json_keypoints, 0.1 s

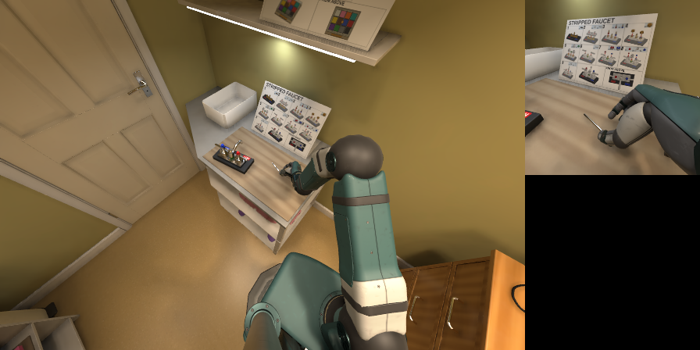R 492 422 63, 1 66 -75, 100 0 1, 16, tips 15 25 124, 15 68 125, 6 44 75. Base. Head 35 57. Camera -2 213 814, 45 31 -84, 57 -82 0
{"arm": {"points": [491.1, 343.1, 154.1, 474.0, 421.7, 63.2, 510.3, 421.8, 63.8], "thumb": [15.5, 24.7, 124.4], "index": [15.5, 68.0, 125.4], "middle": [6.5, 43.9, 74.5]}, "base": [0.0, 0.0, 0.000], "head": [0.607, 0.989]}

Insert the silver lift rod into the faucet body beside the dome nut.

{"arm": {"points": [491.0, 341.7, 150.3, 474.1, 421.4, 60.4, 510.3, 420.9, 60.5], "thumb": [15.4, 24.2, 124.5], "index": [15.2, 68.0, 125.5], "middle": [5.6, 43.9, 74.1]}}
